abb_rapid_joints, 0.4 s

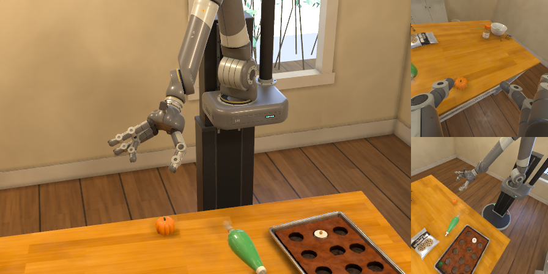R joints 49 8 3 135 152 22 -87, 485 -399 1102, 64 -49 -59, -55 -83 10, 101, tips 0 -68 176, 30 125 157, 0 56 178, -30 125 157. Torso joints 796. Camera 1979 -625 1932, -86 23 -45, 26 97 -1
MoveAbsJ [49.5,8.5,2.9,135.4,152.2,21.7,-86.9], vmax, fine, tool0;
g_MoveTo 100.9;
Set_thumb [0.0,-68.2,176.3];
Set_index [30.3,124.6,157.1];
Set_middle [0.0,56.0,178.1];
Set_ring [-30.3,124.6,157.1];
Set_torso [796.2];

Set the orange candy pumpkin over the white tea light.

MoveAbsJ [42.6,10.4,-0.7,131.9,164.4,14.2,-91.6], vmax, fine, tool0;
g_MoveTo 83.4;
Set_thumb [0.0,-58.7,176.3];
Set_index [30.3,123.6,158.1];
Set_middle [0.0,43.6,177.0];
Set_ring [-30.3,123.6,158.1];
